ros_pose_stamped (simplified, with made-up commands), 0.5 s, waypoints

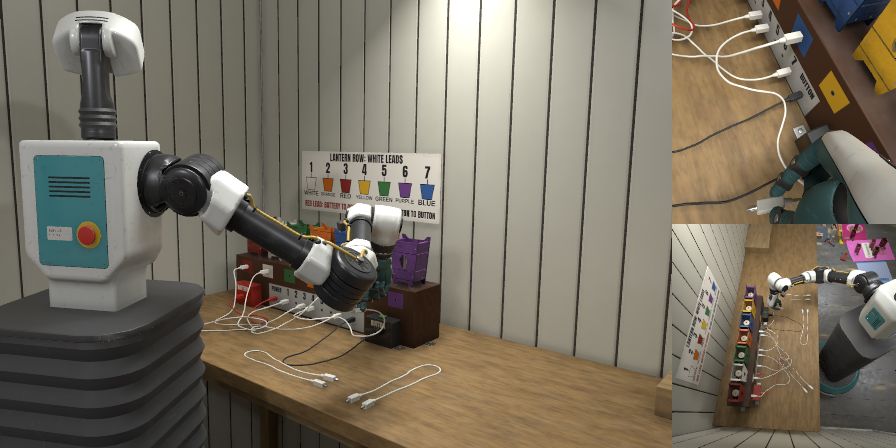R 394 -436 123, -45 14 -88, 89 15 -43, 0, tips 12 35 124, 20 55 126, 7 45 63, -11 43 56, -22 42 51. Base. Camera -998 -679 530, 97 21 -14, 22 -98 0
pose: {position: {x: 0.3936, y: -0.4357, z: 0.1226}, orientation: {x: -0.646, y: -0.724, z: 0.098, w: 0.221}}
gripper: {position: 0.0000}
thumb: {thumb_x: 0.0116, thumb_y: 0.0355, thumb_z: 0.1239}
index: {index_x: 0.0202, index_y: 0.0546, index_z: 0.1257}
middle: {middle_x: 0.0067, middle_y: 0.0455, middle_z: 0.0627}
ring: {ring_x: -0.0105, ring_y: 0.0428, ring_z: 0.0557}
little: {little_x: -0.0219, little_y: 0.0419, little_z: 0.0509}
base: {forward: 0.0000, left: 0.0000, turn_left: 0.000}

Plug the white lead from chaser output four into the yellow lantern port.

pose: {position: {x: 0.4330, y: -0.4238, z: 0.1287}, orientation: {x: -0.836, y: -0.518, z: 0.082, w: 0.160}}
thumb: {thumb_x: 0.0216, thumb_y: 0.0585, thumb_z: 0.1149}
index: {index_x: 0.0212, index_y: 0.0318, index_z: 0.1146}
middle: {middle_x: 0.0067, middle_y: 0.0446, middle_z: 0.0627}
ring: {ring_x: -0.0108, ring_y: 0.0431, ring_z: 0.0553}
little: {little_x: -0.0214, little_y: 0.0415, little_z: 0.0512}
base: {forward: 0.0002, left: 0.0000, turn_left: 0.000}
